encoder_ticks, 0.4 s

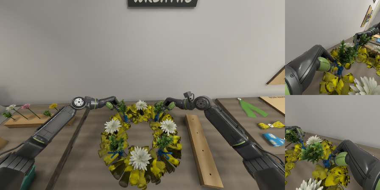R joints 32 43 -29 104 80 -60 32, 480 -115 89, -23 70 -68, 96 27 -4, 0, tips 13 43 124, 17 53 125, 7 44 66, -10 42 59, -22 41 54. L joints 33 47 -33 97 102 -53 1, 486 132 92, -22 -71 -67, -88 44 -19, 0, tips 15 -40 124, 17 -51 125, 7 -44 67, -10 -40 60, -21 -40 54. Torso joints 407. Base. Camera 106 0 544, 75 0 -66, 0 -100 0
2407,2535,1720,3235,2964,1364,2411,0,13,43,124,17,53,125,7,44,66,-10,42,59,-22,41,54,2427,2581,1676,3146,3210,1444,2058,0,15,-40,124,17,-51,125,7,-44,67,-10,-40,60,-21,-40,54,407,0,0,2048

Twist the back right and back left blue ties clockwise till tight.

2542,2488,1632,3266,2778,1071,3017,0,16,50,122,18,46,123,7,45,66,-10,42,58,-22,41,53,2467,2422,1767,2887,3412,1146,1415,0,16,-49,122,17,-45,124,7,-44,64,-10,-41,59,-21,-41,53,407,0,0,2048
